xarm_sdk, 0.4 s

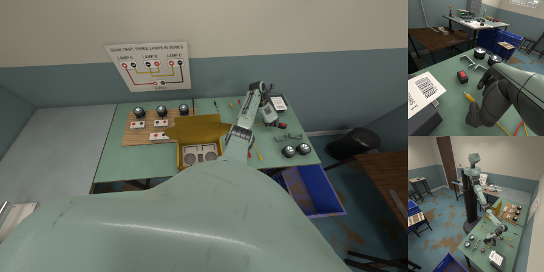R 734 -220 37, 30 -23 -92, -73 -69 -6, 23, tips 22 26 129, 22 86 130, 8 52 90, -13 48 80. Base. Camera 94 20 755, 48 15 -86, 31 -95 0
arm.set_servo_cartesian([734.1, -220.4, 36.7, -176.0, -22.1, -48.1])
arm.set_gripper_position(172)
arm.move_thumb(21.9, 26.5, 128.8)
arm.move_index(22.4, 85.5, 129.8)
arm.move_middle(7.6, 52.2, 90.0)
arm.move_ring(-13.4, 48.3, 79.7)
base.move(0.0, 0.0, 0.0)

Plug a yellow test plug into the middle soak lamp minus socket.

arm.set_servo_cartesian([737.4, -228.3, 12.2, -176.0, -22.0, -49.1])
arm.set_gripper_position(122)
arm.move_thumb(21.9, 31.7, 128.8)
arm.move_index(22.4, 81.5, 130.8)
arm.move_middle(7.4, 52.2, 90.6)
arm.move_ring(-13.4, 48.6, 80.2)
